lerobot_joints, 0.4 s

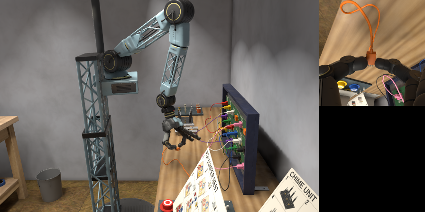R joints 40 56 2 142 9 -35 -71, 373 -269 126, 18 -23 -96, 91 41 7, 12, tips 0 -20 158, 30 120 161, 0 15 159, -30 129 153. Torso joints 810. Base. Camera 186 -1568 753, 7 96 -28, 100 -9 -5
{"j1.pos": 39.8, "j2.pos": 56.2, "j3.pos": 1.5, "j4.pos": 142.1, "j5.pos": 8.5, "j6.pos": -35.0, "j7.pos": -70.7, "grip.pos": 8, "thumb_x.pos": 0.0, "thumb_y.pos": -20.3, "thumb_z.pos": 157.7, "index_x.pos": 30.3, "index_y.pos": 120.1, "index_z.pos": 161.1, "middle_x.pos": 0.0, "middle_y.pos": 15.5, "middle_z.pos": 159.3, "ring_x.pos": -30.3, "ring_y.pos": 129.3, "ring_z.pos": 152.5, "t1.pos": 809.8, "forward.pos": 0.0, "left.pos": 0.0, "turn_left.pos": 0.0}

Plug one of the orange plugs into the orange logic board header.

{"j1.pos": 45.2, "j2.pos": 65.1, "j3.pos": 3.4, "j4.pos": 135.2, "j5.pos": 15.8, "j6.pos": -34.9, "j7.pos": -60.5, "grip.pos": 0, "thumb_x.pos": 0.0, "thumb_y.pos": -11.5, "thumb_z.pos": 152.4, "index_x.pos": 30.3, "index_y.pos": 123.6, "index_z.pos": 157.7, "middle_x.pos": 0.0, "middle_y.pos": 1.5, "middle_z.pos": 151.5, "ring_x.pos": -30.3, "ring_y.pos": 129.4, "ring_z.pos": 152.4, "t1.pos": 810.1, "forward.pos": 0.1, "left.pos": 0.0, "turn_left.pos": 0.0}
